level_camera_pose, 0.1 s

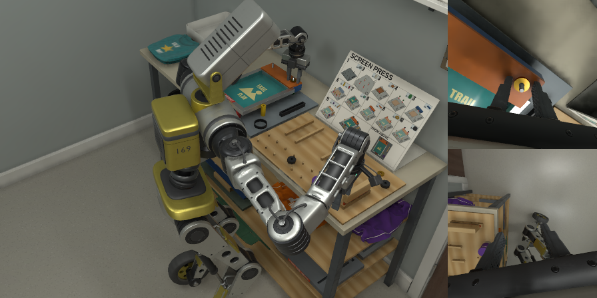R 321 996 912, 0 100 0, -59 0 -80, 60. L 295 1162 1765, 0 100 0, 86 0 -51, 34. Base. Camera 2051, 0 66 75, 100 1 0
R580749478500600500441500420060 L574791691500600500586500449034 B500500500

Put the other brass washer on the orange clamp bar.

L574787691500600500586500449034
